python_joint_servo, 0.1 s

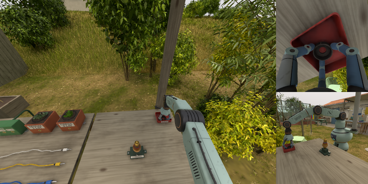R joints -4 70 44 0 57 52, 686 45 820, 4 1 -100, 66 -75 2, 51, tips 0 -31 146, 30 18 147, -30 18 146. Torso joints 308. Base. Camera 56 220 1576, 80 10 -59, 12 -99 0
arm.servo_j([-0.062, 1.228, 0.775, -0.002, 1.003, 0.915])
arm.gripper.move(0.051)
arm.move_thumb(0.000, -0.031, 0.146)
arm.move_index(0.030, 0.018, 0.147)
arm.move_middle(-0.030, 0.018, 0.146)
torso.move(0.308)
base.move(0.000, 0.000, 0.000)

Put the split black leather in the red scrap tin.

arm.servo_j([-0.062, 1.223, 0.780, -0.002, 1.000, 0.914])
arm.gripper.move(0.055)
arm.move_thumb(0.000, -0.034, 0.146)
arm.move_index(0.032, 0.019, 0.147)
arm.move_middle(-0.032, 0.019, 0.146)
